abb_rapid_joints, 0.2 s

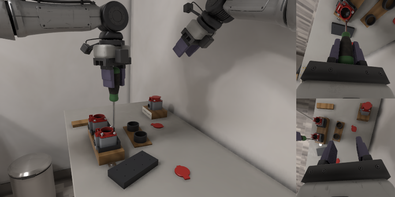R joints -19 37 -16 132 50 -62 -34, 294 -176 346, 29 60 -74, 91 -42 1, 50. L joints -32 -2 -44 120 -20 -95 107, 112 -11 253, -3 -5 -100, 94 -34 -1, 29. Torso joints 692. Base. Camera -353 -271 372, 91 30 -30, 33 -94 4
T_ROB_R: MoveAbsJ [-19.2,37.4,-15.8,131.9,49.7,-62.4,-34.0], vmax, fine, tool0;
T_ROB_R: g_MoveTo 49.8;
T_ROB_L: MoveAbsJ [-32.2,-1.8,-43.9,119.7,-19.7,-95.3,106.9], vmax, fine, tool0;
T_ROB_L: g_MoveTo 28.8;
Set_torso [691.6];
Set_base [0.0,0.0,0.0];

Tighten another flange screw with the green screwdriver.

T_ROB_R: MoveAbsJ [-19.1,37.4,-15.8,132.1,49.7,-62.6,-33.8], vmax, fine, tool0;
T_ROB_L: MoveAbsJ [-37.6,-6.7,-39.7,120.3,-25.1,-90.4,129.8], vmax, fine, tool0;
T_ROB_L: g_MoveTo 0.0;
Set_torso [690.2];
Set_base [-0.1,-0.2,0.0];
